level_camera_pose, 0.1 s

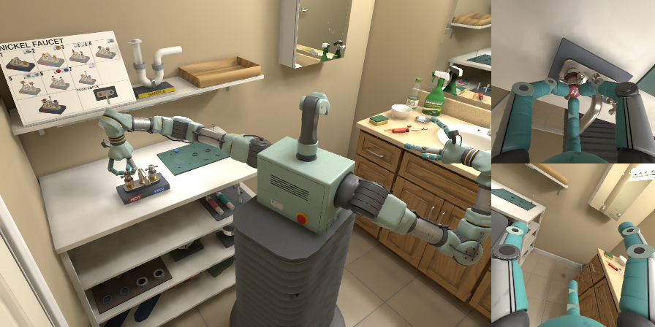R 629 568 1034, -52 9 85, 85 4 52, 142, tips 0 -82 147, 71 41 147, -71 41 147. L -496 748 1113, 1 100 3, 0 -3 100, 16, tips 0 18 132, 14 -7 132, -13 -7 132. Base. Camera 861, -1 54 84, 100 1 0
R657642509448509585585504552142t500500500i500500500m500500500 L376687528501600503500497600016t500500500i500500500m500500500 B500500500

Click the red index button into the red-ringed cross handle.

L376686528502600503500497600001t500478484i473514474m526514474
